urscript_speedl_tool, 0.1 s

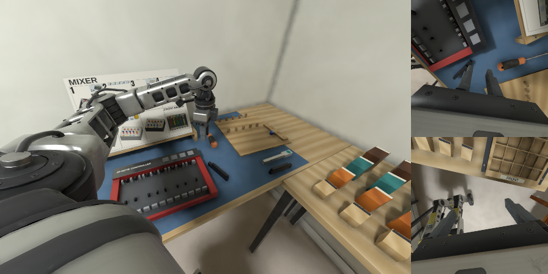R 475 208 -158, 0 100 0, 77 0 -64, 110. L -3 318 433, 0 100 0, 28 0 96, 30. Base. Head 40 37. Camera 455, 0 60 80, 100 0 0

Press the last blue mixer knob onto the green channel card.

speedl(in_tool([-0.003, -0.001, -0.001, 0.00, 0.00, 0.00]), a=5) # right
rq_move(0) # right
speedl(in_tool([0.000, 0.000, 0.000, 0.00, 0.00, 0.00]), a=5) # left
rq_move(187) # left
set_base([0.271, -0.008, -0.54])
set_head([0.00, 0.00])
